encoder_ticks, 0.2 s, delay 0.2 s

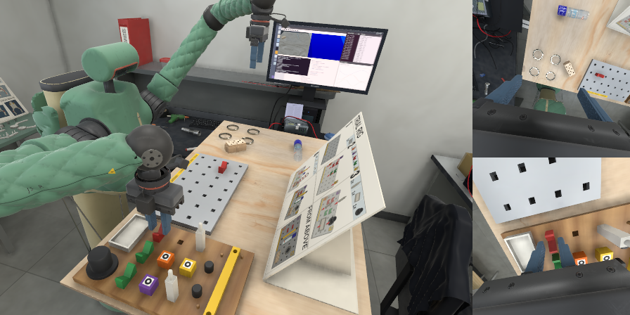R joints -18 103 39 119 111 -101 -49, 559 -496 1128, 0 0 -100, 100 -6 0, 26. L joints 151 32 -116 94 -40 98 -126, 632 110 1402, 0 0 -100, 0 -100 0, 110. Torso joints 554. Base. Camera 817 -861 1581, -20 83 -52, 96 27 6
1840,3222,2493,3405,3307,901,1489,26,3764,2408,731,3120,1589,3165,618,110,554,0,0,2048

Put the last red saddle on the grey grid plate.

1835,3212,2482,3415,3292,911,1490,26,3764,2408,731,3120,1589,3165,618,110,554,0,0,2048
